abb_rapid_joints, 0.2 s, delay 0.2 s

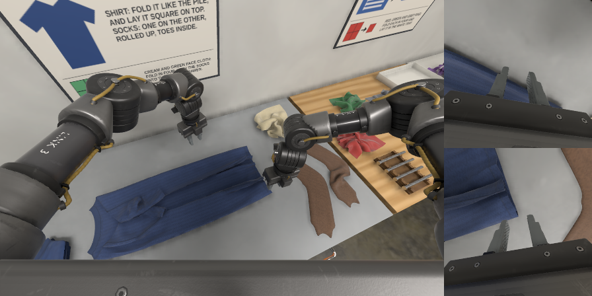R joints 81 27 -118 108 -62 -17 -29, 426 -201 887, 0 0 -100, 31 -95 0, 34. L joints 80 1 -112 43 -67 9 -3, 630 118 907, 0 0 -100, 65 -76 0, 34. Torso joints 867. Base. Head 0 54. Camera 123 0 1553, 58 0 -81, 0 -100 0
T_ROB_R: MoveAbsJ [81.0,26.8,-117.6,108.4,-62.2,-17.1,-28.8], vmax, fine, tool0;
T_ROB_R: g_MoveTo 34.2;
T_ROB_L: MoveAbsJ [80.1,0.6,-112.1,43.5,-67.1,8.7,-3.2], vmax, fine, tool0;
T_ROB_L: g_MoveTo 34.2;
Set_torso [866.8];
Set_base [0.0,0.0,0.0];
Set_head [0.1,54.4];

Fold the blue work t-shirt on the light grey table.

T_ROB_R: MoveAbsJ [80.9,21.2,-116.6,104.1,-62.9,-15.6,-31.7], vmax, fine, tool0;
T_ROB_L: MoveAbsJ [80.1,0.6,-112.1,43.5,-67.1,8.7,-3.1], vmax, fine, tool0;
T_ROB_L: g_MoveTo 33.7;
Set_base [0.0,0.0,-4.3];
